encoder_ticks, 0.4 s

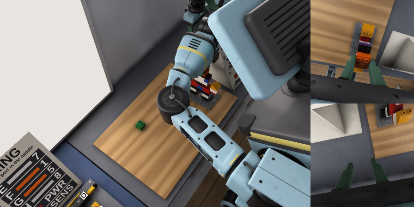R joints 129 39 -91 79 95 -95 -138, 603 -259 936, 0 0 -100, 2 100 0, 41. L joints 120 -7 -81 77 -93 98 83, 463 -120 912, 0 0 -100, -2 -100 0, 31. Torso joints 346. Base. Camera 153 535 1741, 37 -41 -83, -79 -61 -6
3519,2486,1011,2946,3133,970,478,41,3418,1964,1124,2922,991,3167,2989,31,346,0,0,2048

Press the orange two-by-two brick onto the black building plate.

3518,2485,1011,2943,3133,970,475,41,3403,1966,1111,2925,979,3152,2989,1,345,0,0,2048
